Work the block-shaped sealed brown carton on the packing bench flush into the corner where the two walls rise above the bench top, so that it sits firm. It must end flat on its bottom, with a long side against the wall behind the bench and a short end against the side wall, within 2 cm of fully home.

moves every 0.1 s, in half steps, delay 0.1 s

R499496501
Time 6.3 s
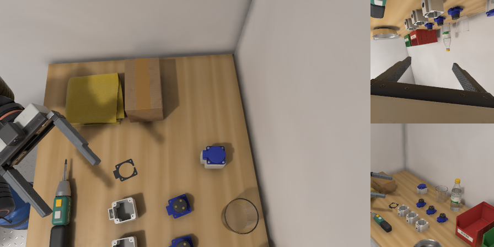C568 R448636264571511431569471566128

R499498507507498498500
R501498517517496496500
R501498525527494494500
R506500532534492495497
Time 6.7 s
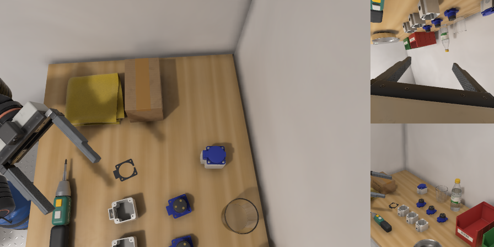C568 R448636266573515433567464565128

R506502535538492496500
R505504537539494495495
R503504535539496495500
R505504537540496498500
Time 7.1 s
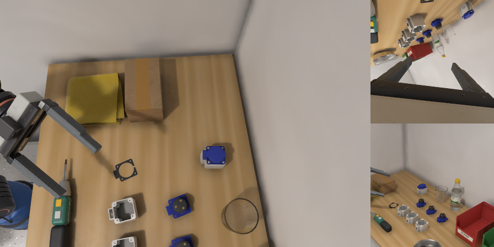C568 R450638273576529442563445555123

R505506537540496498500
R505508537540496498500
R503510535538498499500
R502510534540500500497
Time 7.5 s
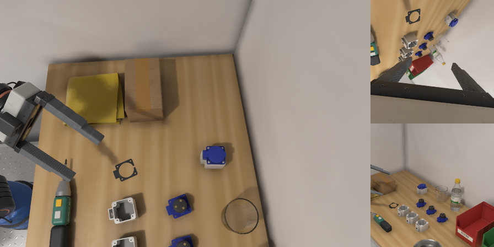C568 R451640280578542454560430539123

R502512537541500502500
R501512535540502503500
R501514535539502505500
R502514534539504505497
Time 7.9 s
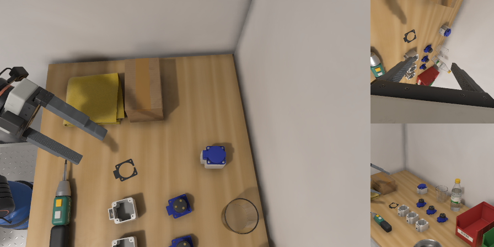C568 R452643287577554466562423517120

R500514533539504505500
R500518533540504506500
R500520530539506508500
R500520530539506508500
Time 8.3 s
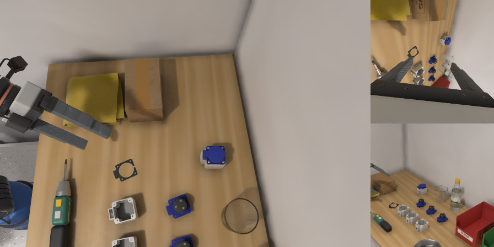C568 R453648295573566482565425490117

R500522530537508509500
R500522527536508511496
R503522527536508513500
R507520525536508513495
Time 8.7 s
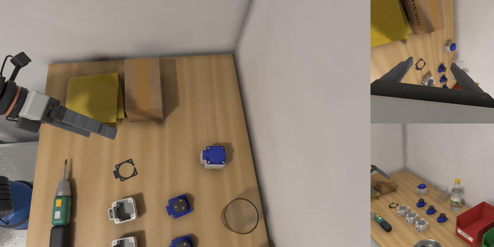C568 R454652300568573494569434470117

R510520525536510513500
R511520523535510515500
R511518523534510516500
R514518523532510518500
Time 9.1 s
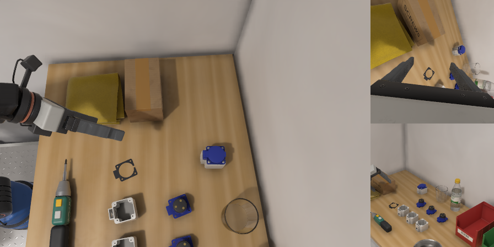C568 R456657305560579510572452450112

R513516522532512518500
R514518523532512521496
R511516523532512521500
R513518525531512522495
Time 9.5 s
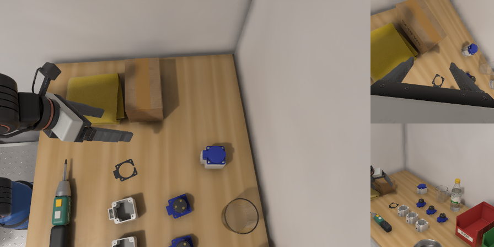C568 R459661309550583524572475435112

R514518526527512521500
R522524530522510517500
R525528533515506513500
R527528530
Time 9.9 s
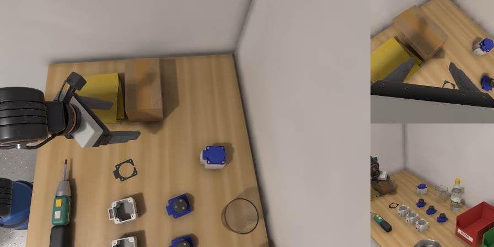C568 R463666315541584535568498427107

R520520523
hold
R500498503
hold
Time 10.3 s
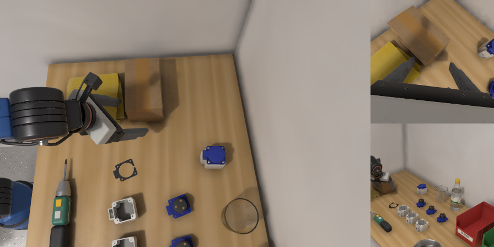C568 R467670319540584537568500426107

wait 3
R496492502
hold
R496494502
hold
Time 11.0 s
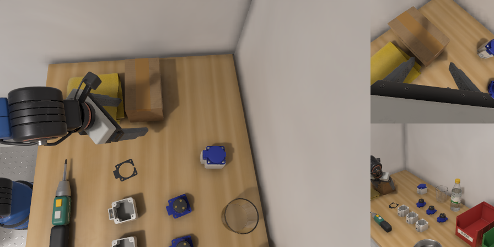C568 R467669319540584537568500426107

hold
R498500520501506499503
R497504540501514499500
R496506555500514500500
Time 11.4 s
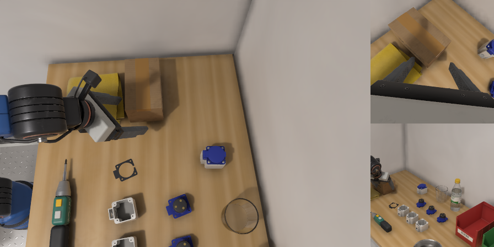C568 R467670321541584536566500425107

R500504557500510500500
R507504549
R515500537
R524498527
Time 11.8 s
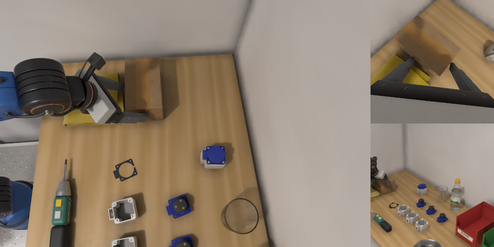C568 R468671332543584533561500420111

R537498522
R551498521501500499500
R564498525
R570498527503500497500
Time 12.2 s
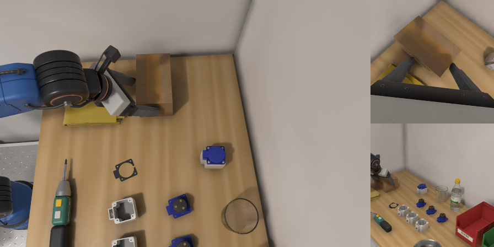C568 R476671336543584533561500421111

R574498531
R577498531
R577496531
R577496531501500496500
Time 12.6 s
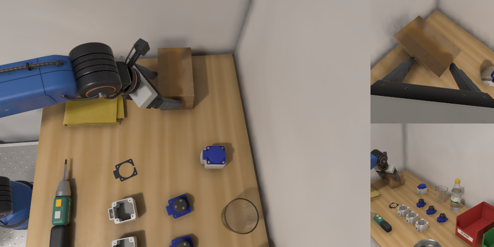C568 R492672342544583534561500421111

R577498531
R577498531503502497500
R575498530503502497500
R575496530
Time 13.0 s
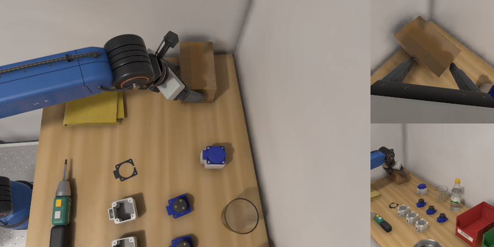C568 R508672348545582534561500420111

R574496531503500497500
R567498527
R557498524501500496500
R544496520
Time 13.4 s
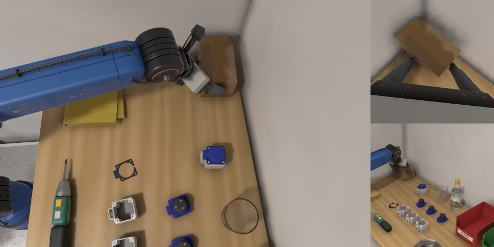C568 R523672353546582535561500421111

R534496519
R525496517
R519498517501502499500
R514496520
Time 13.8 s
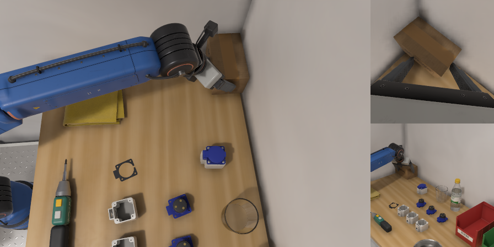C568 R530672356546581535560499420112

R513496522
R513498522
R512498519504498496500
hold
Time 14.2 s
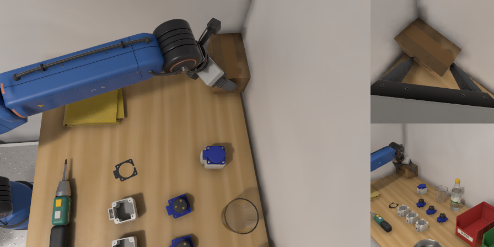C568 R531671357546582534560500420113

R511498518504498496507
hold
hold
R511498518505500494515
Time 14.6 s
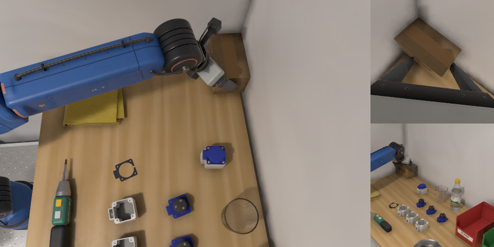C568 R531671357545583534560500420114

hold
R503500505
R493498496
R478492483
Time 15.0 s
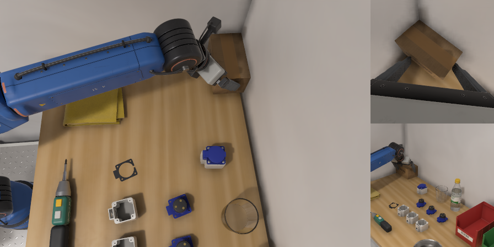C568 R532671358547581535560500420128

R460476464
R448458451
R446440449
R451430453
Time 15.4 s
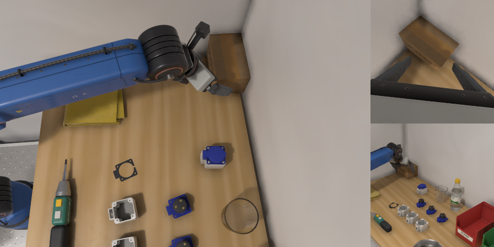C568 R524667351547580536560500420128

R452422457
R454422459
R455420457
R458426460
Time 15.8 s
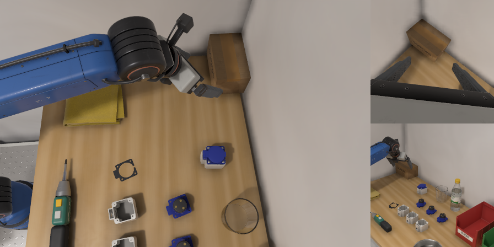C568 R514651342547580536560500420128

R461434465
R470450473
R482468484
hold
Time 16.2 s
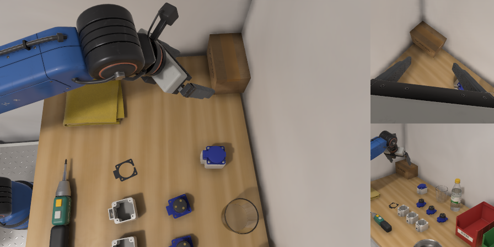C568 R507640335547580536560500420128

hold
hold
hold
hold
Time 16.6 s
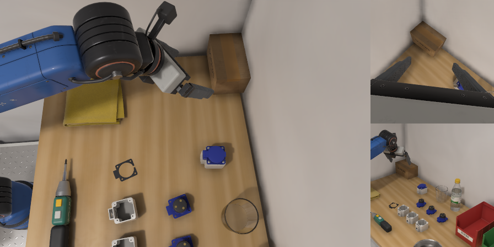C568 R507639335547581536560500420128

hold
hold
hold
hold
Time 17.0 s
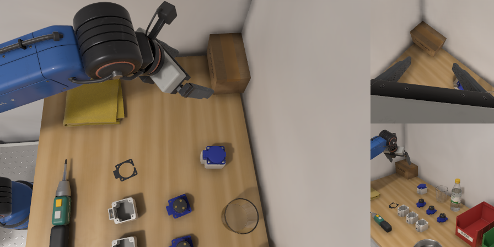C568 R507639335547581536560500420128

hold
hold
hold
hold
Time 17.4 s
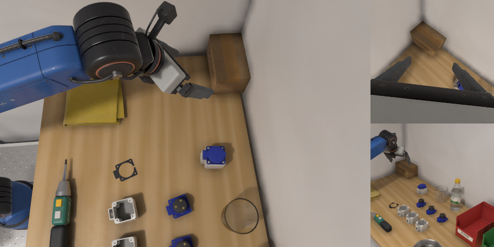C568 R507639335547581536560500420128

done
